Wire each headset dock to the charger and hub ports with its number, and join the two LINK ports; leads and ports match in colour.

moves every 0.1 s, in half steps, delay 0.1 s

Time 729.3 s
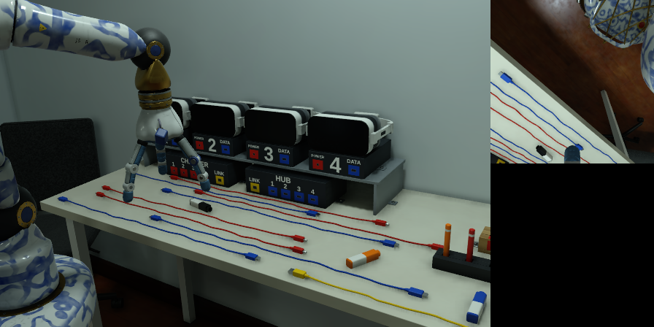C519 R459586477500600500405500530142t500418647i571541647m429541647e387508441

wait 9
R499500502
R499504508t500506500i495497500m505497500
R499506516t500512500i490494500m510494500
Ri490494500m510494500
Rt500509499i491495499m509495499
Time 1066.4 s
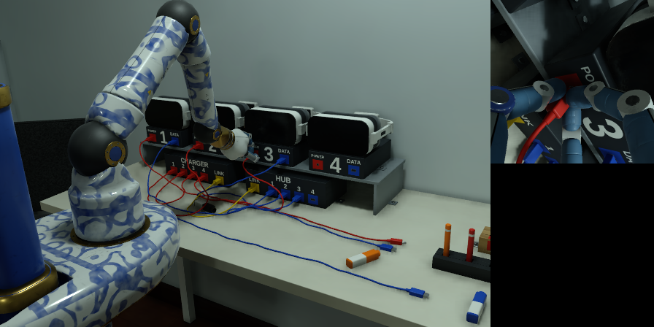C519 R498621621544552574588457478007t500485645i503501640m486507645e464516537

R496500494t500498499i501501500m498500499
R489500488497504501500t500496499i503502500m496501499
R485500480495506503500
R484498478495508503500t500499500
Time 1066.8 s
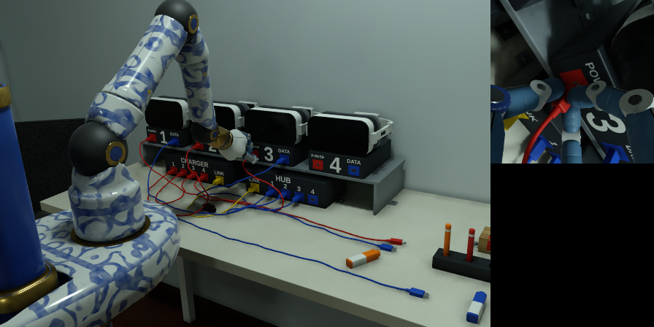C519 R496621619545553572588458477013t500482644i505503639m483508644e462514536

R484498478495508503500t500499501i505503502m499501501
R484500478495508503500t500498502i509505505m499502502
R486498479495506503500t500497502i510506506m499502502
R492498487495504503500i509505505m499502501
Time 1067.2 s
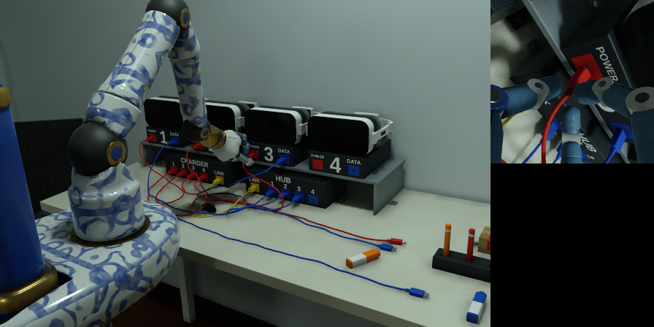C519 R492621614548557567587459473021t500480646i513507643m482510646e458511536

Rt500498501i506504503m499501501
R500500500
Ri502502501
R500500500t500503500i499499501m502499500
R503500503502500501500t500505500i497498500m505498500
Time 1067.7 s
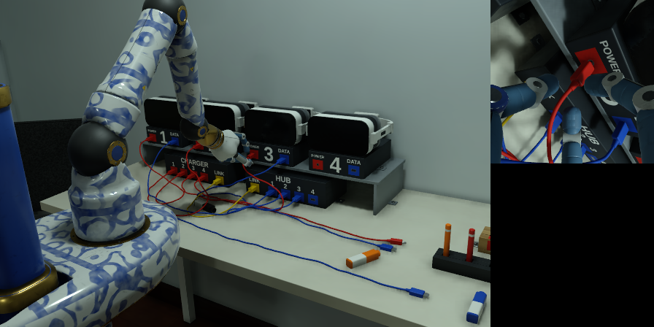C519 R492621613548558566587459473028t500478647i518511646m481511647e457511536

R505502504t500505500i496497500
Rt500505500i495497500m505498500
Rt500505500i496498500m505497500
Rt500505500i496498500
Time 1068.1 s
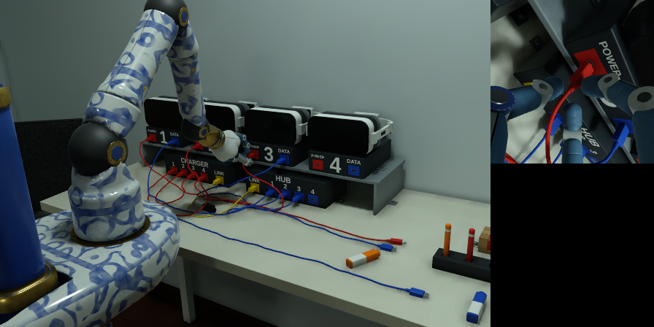C519 R493621614548557567587459473017t500484647i514508647m486509647e458511536

Rt500505500i495497500m505497500
Rt500505500m505497500
Rt500505500i495497500m505497500
Rt500505500i495497500m505497500
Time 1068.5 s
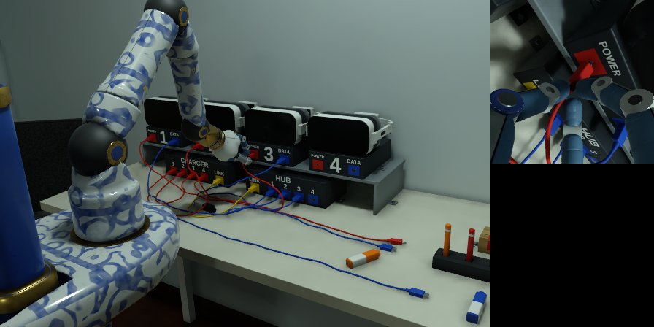C519 R493621614548557567587459473005t500490647i510505647m491505647e458511536

Rt500505500i495497500m505497500
R504498506t500506499i495497499m506496499
R507496511t500507499i494497499m507496499
R507494511t500505498i496498498m505498497
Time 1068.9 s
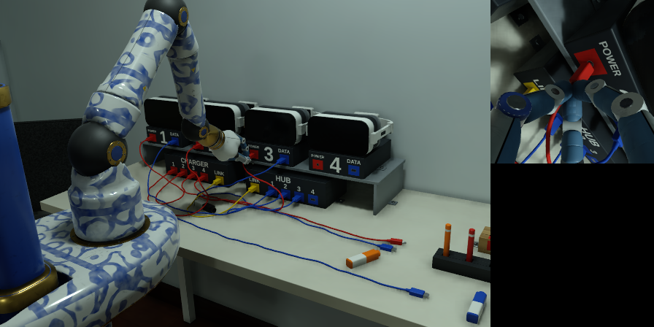C519 R493621614547558567587459473000t500492648i507504648m492503649e458511536

R507494511t500508496i491495495m511495494
R506496508t500510495i488492493m513494493
R504494508i487492492m514493492
R505494510t500512494i486491491m515492491
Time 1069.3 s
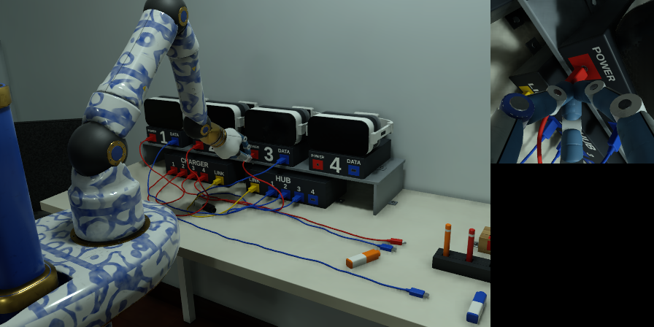C519 R494620615547558567587459473000t500494648i506504648m493503649e457511536

R509498511i485491491m516492490
R510498514t500514493i485490490m518491489
R511498516t500515492i484490489m519491488
R513498517i483489489
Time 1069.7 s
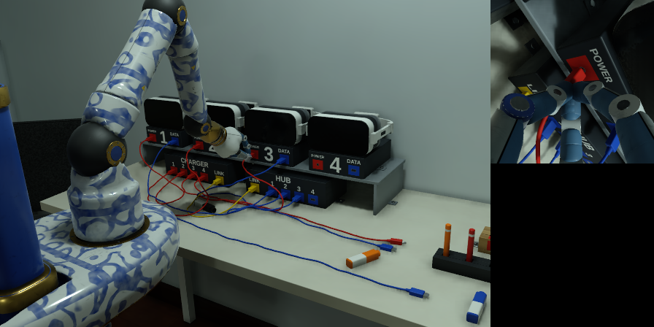C519 R494619616547558566587460473000t500493648i505504648m493502649e457511536

R512500514
Rm519490488
R510500514
hold
hold
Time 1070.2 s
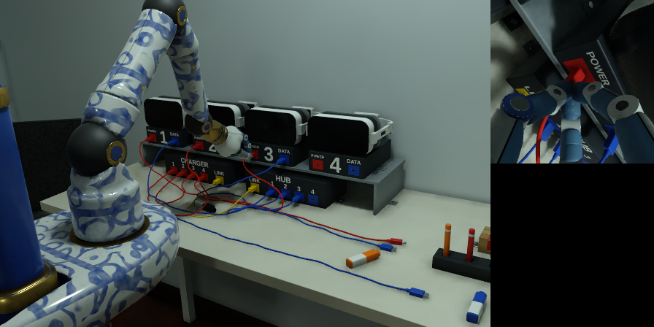C519 R495619616547558566588460473000t500493648i505504648m493502649e457511536

R511500516t500512494i488492492m515493491
Rt500510495i490494494m513495493
R510500514
R508500509
R502500501
R497498495i490493494m512495493
R494496492t500505496i494496495m508497495
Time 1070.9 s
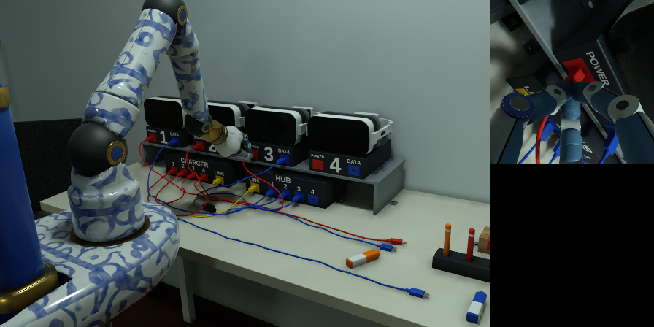C519 R494619616547558567587459473000t500494648i505504648m493502649e457511535

R493494489t500504498i497497497m505498497
R494492492t500495499i504501498m497503499
R492490491t500500499i500499499m500501499
R480482472t500495499i504502499m496503499
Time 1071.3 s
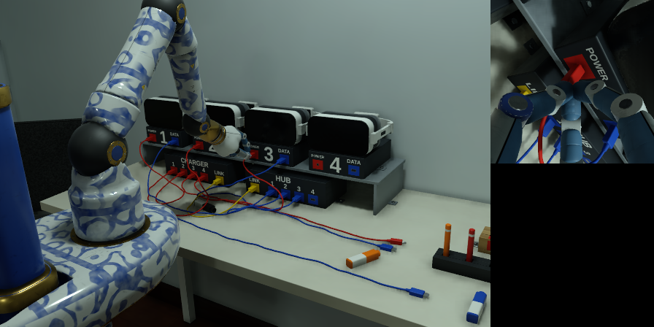C519 R493617614548557567587459473001t500492647i507505647m492503648e456509534

R466476449501502498500t500491499i508504499m492505499
R458474434501512498500t500485500i513507500m488508500
R466476430500524500500t500486500i513507500m488508500
R511488434500530500500
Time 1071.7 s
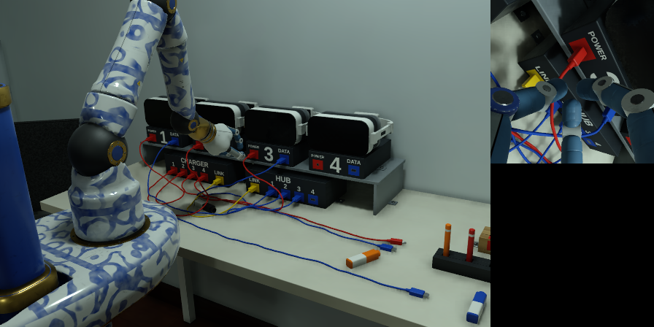C519 R486612603552557564585459467021t500481647i516509646m484509647e449502528

R562500440500532500500
R582506441498534499500m498501500
R581506438498534499500
R577504432500534500500
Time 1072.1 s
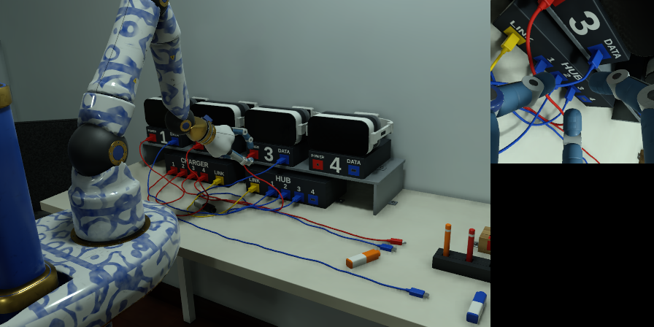C519 R499612589565557550575459448035t500475647i522513647m478513647e451501526

R578504429500534500500
R575504425500534500500
R571504424500534500500
R569504424498534499500
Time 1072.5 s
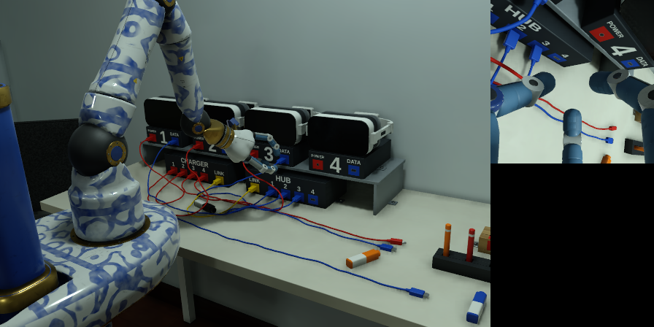C519 R516613573576557532560460431035t500475647i522513647m478513647e455502524

R570504422499534497500
R571504424501532498500
R574504429500532500500
R575506430498534499500
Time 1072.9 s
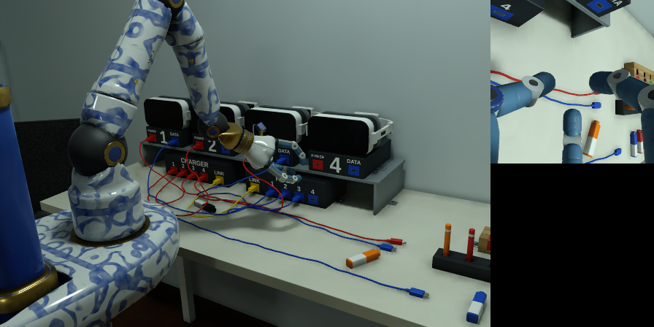C519 R532614555582556513541459418035t500475647i522513647m478513647e460504523

R575510432498534499500
R575520436500532500500
R573534438500532500500
R563554443500534500500
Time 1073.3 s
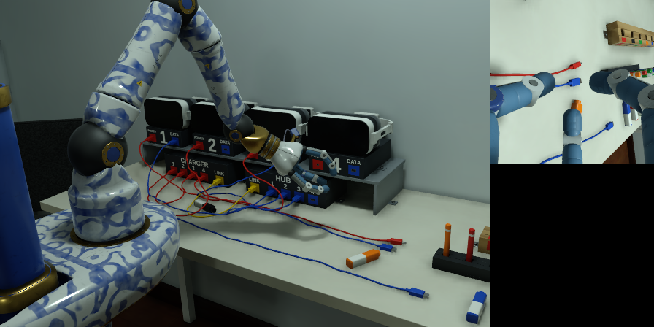C519 R548617540582556492520459411035t500475647i522513647m478513647e468510525

R553570452500534500500
R547580460498532499500
R541582465498530499500
R533574475501524498500
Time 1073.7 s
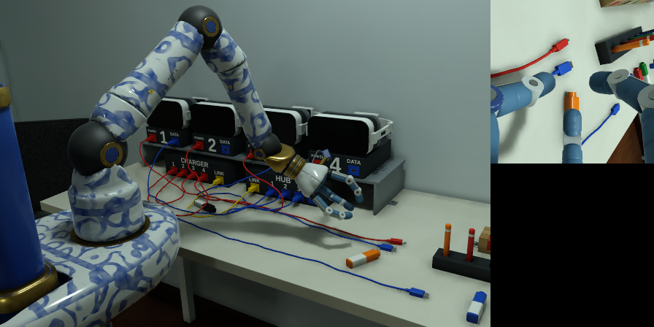C519 R560633529578556472497458409035t500475647i522513647m478513647e480527532

R526558483501516498500
R516534490
hold
hold
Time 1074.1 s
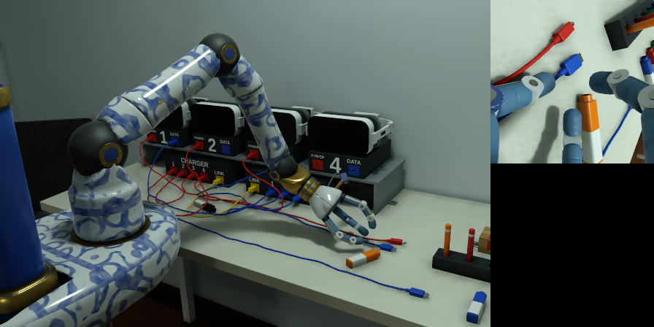C519 R565644526575556464488458410035t500475647i522513647m478513647e484535534

hold
hold
hold
R521498492501506503500
R541500484501510504500
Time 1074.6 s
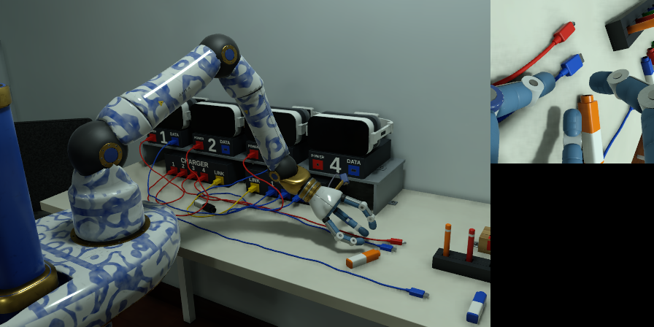C519 R565643526575556464488458410035t500475647i522513647m478513647e485535533

R549504480499510504500
R544508483499508504500
R532512487499506502500
R518516491
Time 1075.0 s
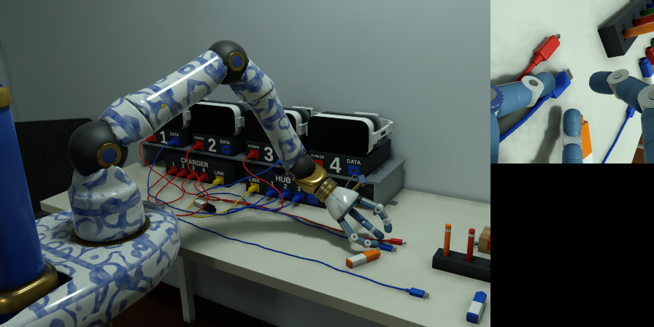C519 R575645522570558458482457411035t500475647i522513647m478513647e490541530

R508510496
R503504499
hold
hold
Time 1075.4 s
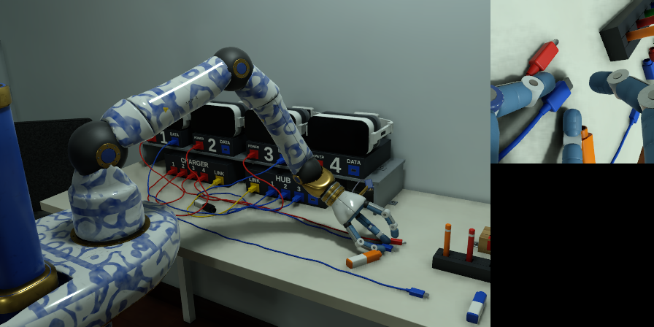C519 R577647521570558458482457411035t500475647i522513647m478513647e491542530

R500500500
R500502500
R500506500
R500508500
R500508500
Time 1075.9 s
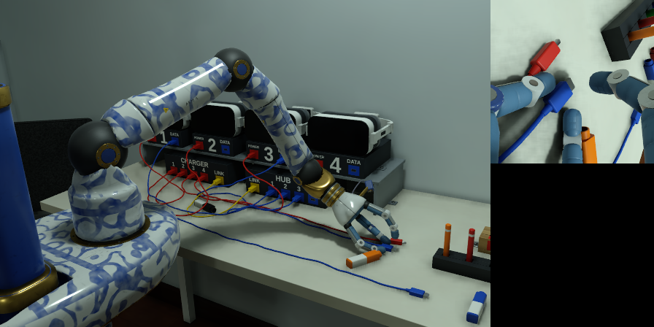C519 R577647521570557458482458411035t500475646i522513647m478513647e491543530

R500500500
R499498497t500498501
Rt500498501
hold
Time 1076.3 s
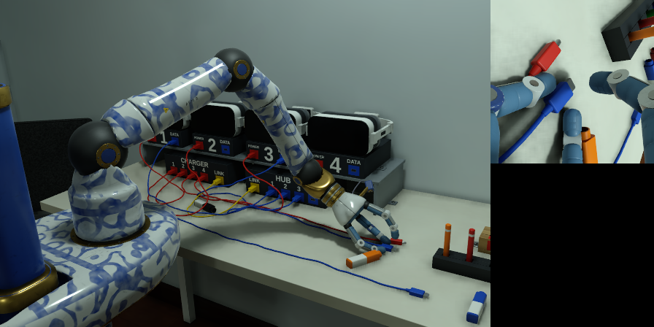C519 R577647521570558458482458411035t500475647i522513647m478513647e491543530

hold
Rt500498500
Rt500503500i497498500m503498500
R500504500t500509500i492496500m508495500
R500508500t500512500i490494500m511494500
R500508500t500506500i494497500m506497500
R500508500t500503498i495497497m506497497
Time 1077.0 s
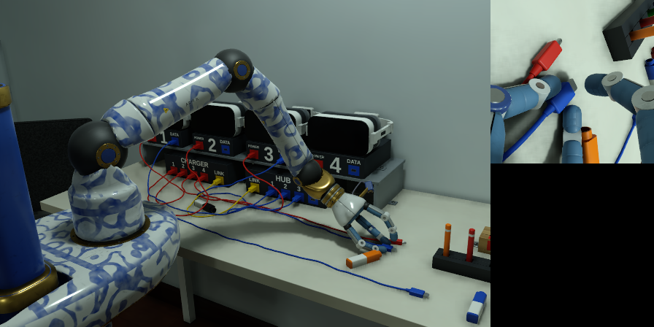C519 R577648521570558458482458411019t500484647i515509647m485510648e491544530

Rt500504497i493496495m509493494
Rt500508496i489494493m513489491
Rt500507497
Rt500508497
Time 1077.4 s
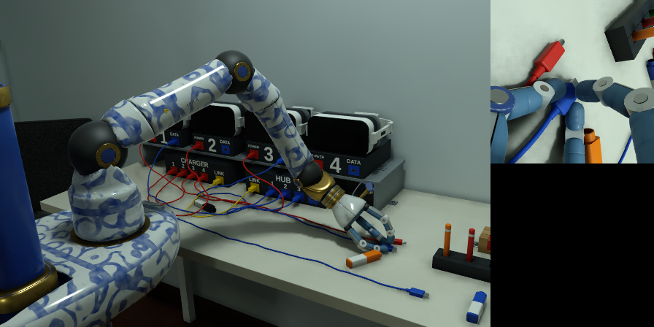C519 R577649521570557458482458411010t500485645i507504642m488511646e491544531

R499498497m509488494
R499492497i499499500m508487494
R498484499t500507497i502501501m505488495
R500480500t500504498i506503504m500491498
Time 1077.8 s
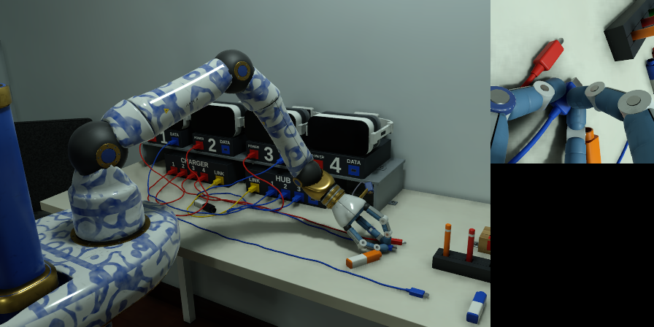C519 R577648521570558458482457411007t500485646i503502640m490510645e491542530

R500486500i507504504m499492499
hold
Rt500504498
Rm504493497
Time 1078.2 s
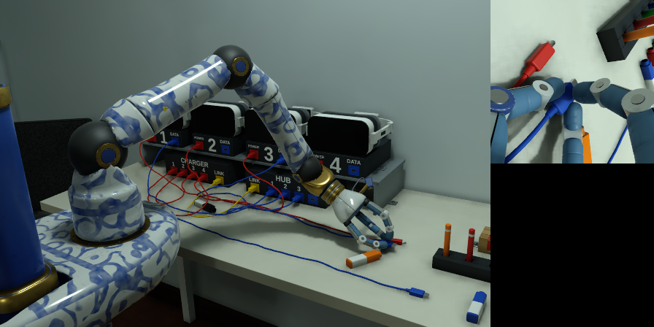C519 R577645521570558458482457411014t500484646i509505643m485509647e491541530

R499492502t500505498i499499499m506493496
R497462503500496500500i498499499m507492496
R487432508500492500500
R470416522500482500500
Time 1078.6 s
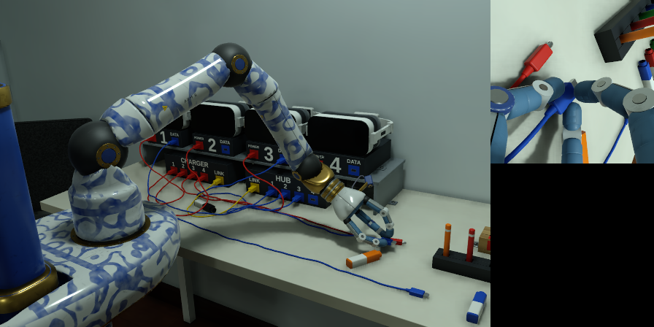C519 R576640521571558459484457411013t500484646i509505643m485508646e488534529

R453420533500474500500t500507497i498499499m507492495
R439430545499472497500t500508496i496498498m509491494
R429446550499472497500t500510495i495497497m511490493
R421458556500470500500t500511495i494497497m512488492
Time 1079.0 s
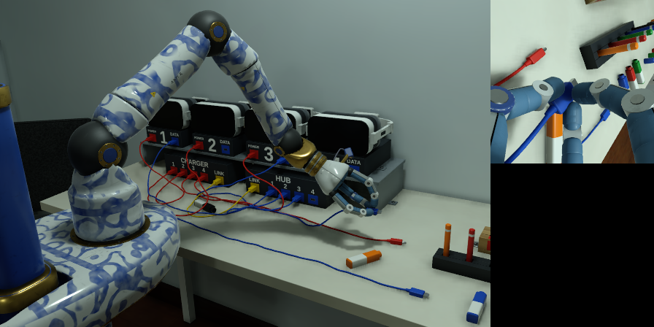C519 R565624530578557474500457410010t500484646i506504642m486509646e475517527

R418470557500470500500t500512494i494497496m513486490
R416480559501470498500t500513493i494497496m514485489
R413486560501470498500t500513494
R414490563500470500500i498499499m512484490
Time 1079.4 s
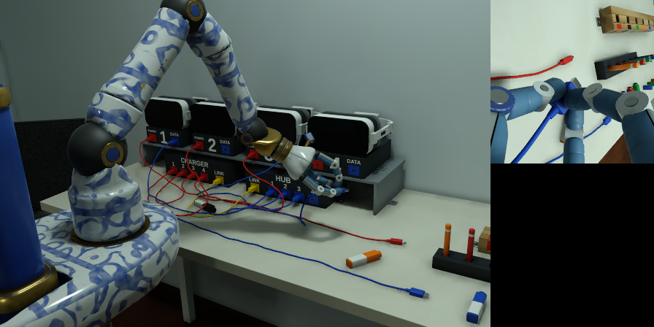C519 R547618543582556493521458412005t500485645i500500638m488510645e465508526

R418492564500470500500i499499500
R419492568501470498500
R423492569501472498500
R425492575501470498500t501511495i502501501m509484492
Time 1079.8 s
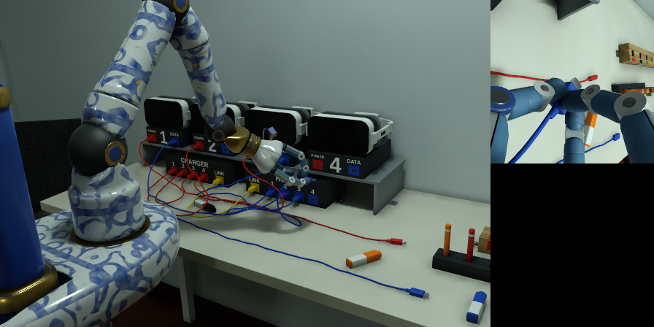C519 R528616558583555512540457419005t500485645i499500638m488510645e457505527

R427494577500470500500t501509496i503502502m507485494
R427494577500470500500i504503503m505485495
R425494575501470498500t501510495i502501502m507485494
R423496574503468499500t501506497i506503503m503491496
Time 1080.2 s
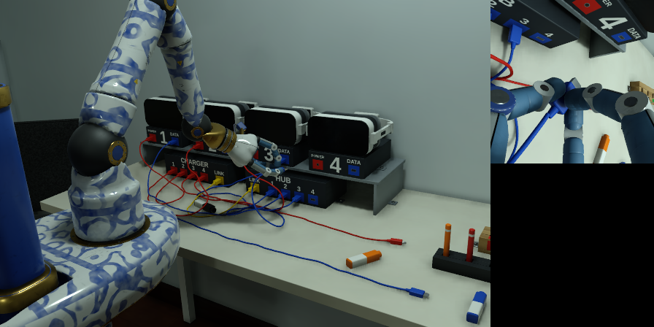C519 R512614575578555529556457430007t500484646i502502640m486508646e451504530

R423498569502470501500m505492496
R421500567502470501500t501506497i504502501m506491495
R418500564501470498500i502501501m505492496
R416500559501468498500t501506497i500499500m506491495
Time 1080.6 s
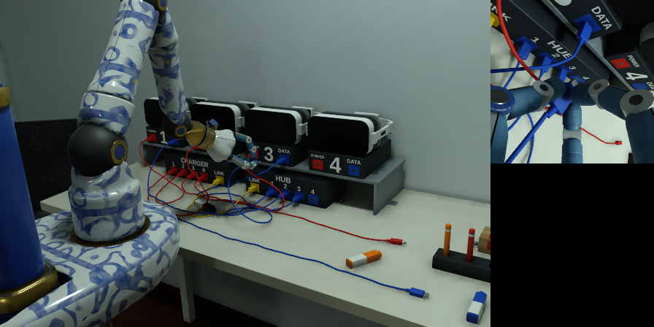C519 R494614591570554547571457444011t500484646i507504642m485508646e446504533

R412500556502468501500i500500501m505492496
R412502551502470501500i499500500m506491496
R410502551502470501500t501508497i498499499m508490495
R410502551502470501500t501506498i501500500m505492497
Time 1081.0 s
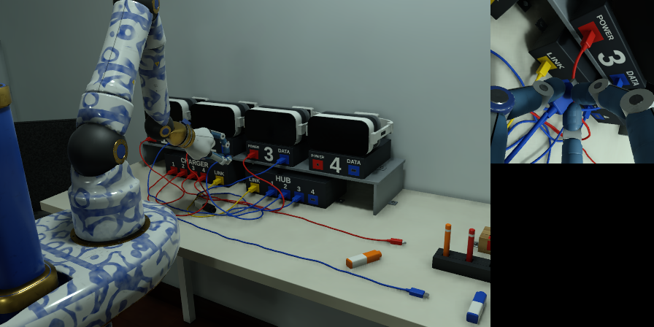C519 R474614604558553562581457461011t500484646i507504643m485508646e441505535

R417502555502468501500i501500500
R443506559502468501500t501507497i499500500m507490495
R478510560502470501500t501506497i499500500m507491495e529520514
R534514551502470501500t501508497i498499499m509489494
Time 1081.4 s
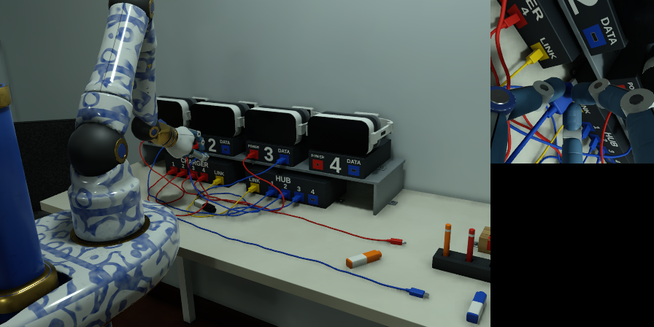C519 R458615616542552574588457480011t500484646i506504642m485508647e442508539

R573516541502472501500t501509496i497498498m511488493
R572518538t501510495i495497497m512487492
R551516538500494500500t501512494i494497496m514486490
R526508523t501513493i494497496m515485489
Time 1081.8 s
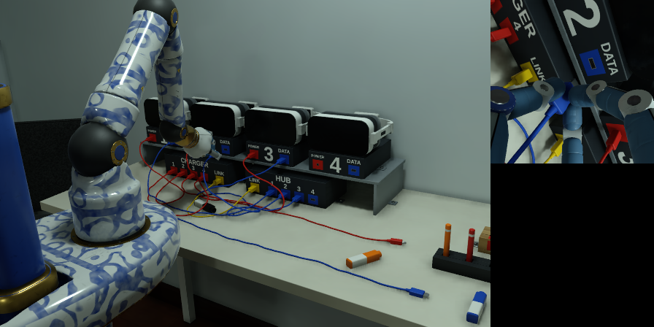C519 R470619626530552580590457494008t500484646i503502640m486508646e454514540

R511502506t501513493
Rt501511495i501500501m511486492
Rt501507497i507504505m504489496
Rt501505498i509505506m502490497
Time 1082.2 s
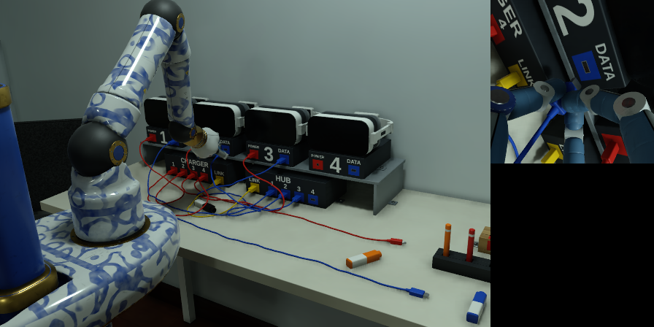C519 R472620628530552580590457494005t500485645i499500638m487509646e455514540

R502500501499500502500i507504504
R501500504497500510500t501506497m504491496
R502500507493500515500t501506497
R504498506491500514500t501506497m506492496
